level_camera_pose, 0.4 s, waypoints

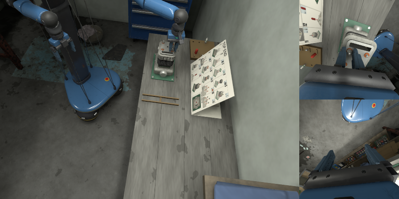R -422 853 797, 8 99 -6, 59 0 81, 94. L 211 834 873, 0 100 -1, -100 0 1, 22. Base. Camera 1046, 7 86 51, 100 -8 0
R394713449508599494559500581094 L553708468500600499400500501022 B500500500

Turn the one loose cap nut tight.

L553709468500600500400500491000
